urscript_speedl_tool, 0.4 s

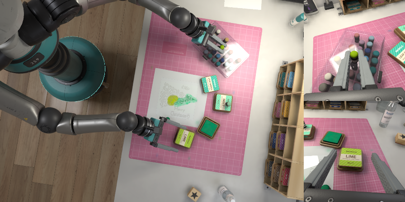R 108 1053 -101, 82 49 -30, -34 -1 -94, 80. L 277 1058 248, 76 57 -32, -39 1 -92, 16. Camera 1116, 1 100 4, 100 -1 0

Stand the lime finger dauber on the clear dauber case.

speedl(in_tool([0.000, 0.000, 0.000, 0.00, 0.00, 0.00]), a=5) # right
rq_move(0) # right
speedl(in_tool([0.001, -0.001, 0.000, 0.00, 0.01, 0.00]), a=5) # left
rq_move(141) # left
